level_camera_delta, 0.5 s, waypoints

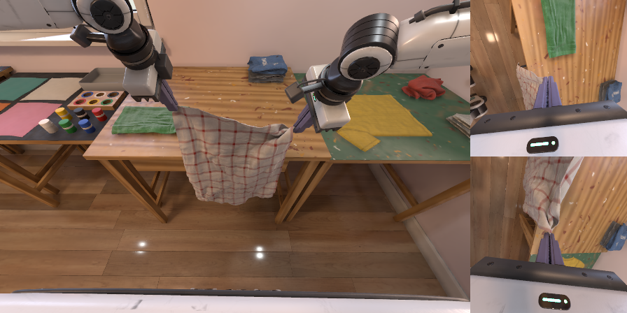R 182 322 371, 0 91 42, -13 -42 90, 2. L -174 273 408, 0 91 43, 0 -43 91, 2. Base. Camera 1303, 0 77 63, 100 0 0

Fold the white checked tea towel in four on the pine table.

R501559530486503501498 L500576546485500500503 B500500500
